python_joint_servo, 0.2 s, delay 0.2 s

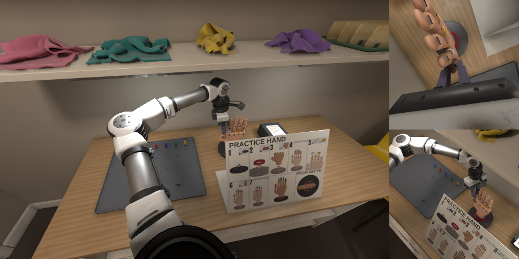R joints -26 96 86 92 76 84 35, 740 -237 166, -5 -21 -98, -98 20 0, 17. Torso joints 632. Base. Camera 252 -13 630, 73 -12 -67, -16 -99 0
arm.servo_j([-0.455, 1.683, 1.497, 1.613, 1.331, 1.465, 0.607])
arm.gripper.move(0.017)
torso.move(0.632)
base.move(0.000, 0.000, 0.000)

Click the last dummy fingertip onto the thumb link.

arm.servo_j([-0.461, 1.677, 1.502, 1.621, 1.336, 1.459, 0.605])
arm.gripper.move(0.000)
